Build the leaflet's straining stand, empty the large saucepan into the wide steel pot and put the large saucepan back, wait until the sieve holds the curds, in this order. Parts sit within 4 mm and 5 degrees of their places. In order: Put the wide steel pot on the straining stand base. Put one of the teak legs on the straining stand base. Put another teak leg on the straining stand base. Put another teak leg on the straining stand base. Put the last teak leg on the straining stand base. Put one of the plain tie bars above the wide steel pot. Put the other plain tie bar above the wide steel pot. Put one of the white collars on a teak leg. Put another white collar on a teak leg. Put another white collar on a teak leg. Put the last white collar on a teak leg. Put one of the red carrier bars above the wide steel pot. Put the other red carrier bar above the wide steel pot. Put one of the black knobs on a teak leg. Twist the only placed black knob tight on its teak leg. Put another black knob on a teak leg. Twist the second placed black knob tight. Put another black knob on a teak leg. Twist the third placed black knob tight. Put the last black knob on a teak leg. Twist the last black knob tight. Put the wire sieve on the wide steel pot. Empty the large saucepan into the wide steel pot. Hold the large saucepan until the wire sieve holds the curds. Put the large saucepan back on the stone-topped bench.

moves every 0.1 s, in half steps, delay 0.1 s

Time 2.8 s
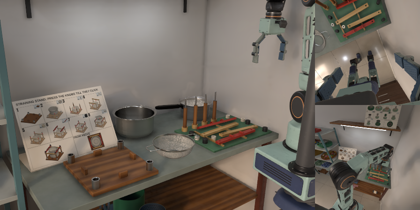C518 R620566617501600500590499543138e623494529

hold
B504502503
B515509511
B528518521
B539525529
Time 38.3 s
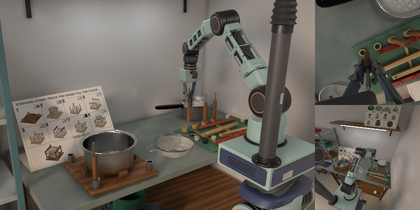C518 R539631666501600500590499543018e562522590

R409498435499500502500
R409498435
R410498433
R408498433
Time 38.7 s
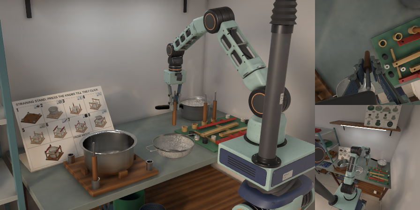C518 R519630652501600500590499544018e555520582

R410498433
R410498433
R409500435
R409498435
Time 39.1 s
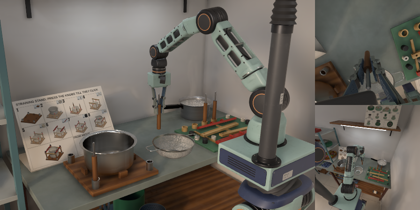C518 R500630637501600500590499543018e547520575

R409498435
R410498433499500502500
R408500433
R412500434
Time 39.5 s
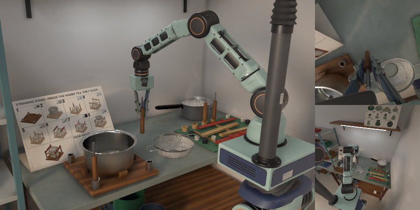C518 R480629623501600500590499543018e539523569

R418498440
R428498447
R445500462
R465500476
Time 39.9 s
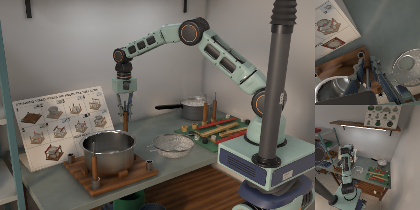C518 R462629611501600500590499543018e530529564

R484498488
hold
R500500500
hold
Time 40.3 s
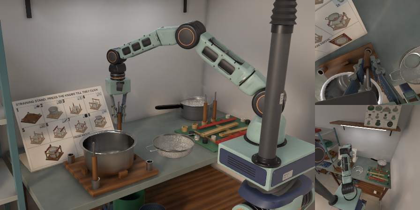C518 R457629607500600500590500543018e528531563

hold
hold
R502502501
R503506499501500498500
R504508500
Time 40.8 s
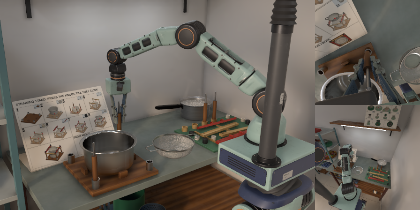C518 R457629607500600500590500543018e528531563

R503510499
R502510501
R502510501
R500510500
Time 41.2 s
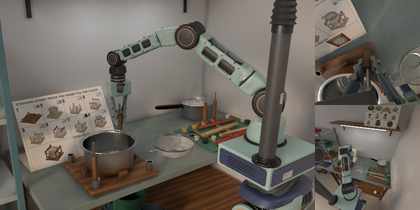C518 R458632607501600500590499543018e527532563

R500510500
R500510500
R500510500
R500510500
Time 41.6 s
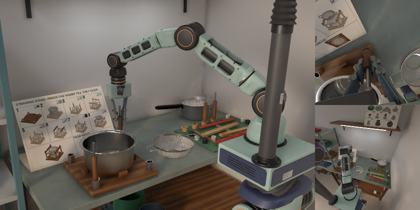C518 R458634607501600500590499543018e527533563

R500510500
R500510500
R500510500
R500510500
